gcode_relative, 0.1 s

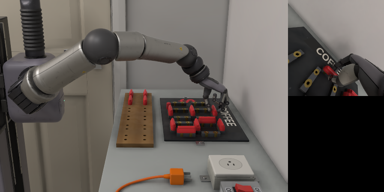R 629 -93 21, 2 1 -100, 99 -10 2, 14, tips 11 25 104, 17 51 106, 4 51 105, -8 36 47. Base. Camera 364 -1133 426, 3 94 -33, 100 -3 0

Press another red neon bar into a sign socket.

G91 G1 X-6.7 Y3.6 Z7.8 A0.0 B0.0 C0.0 S25.6
M100 (thumb) 0.5 -1.1 0.3
M100 (index) 1.1 2.4 0.2
M100 (middle) 0.0 1.9 0.4
M100 (ring) 0.0 -0.3 2.3
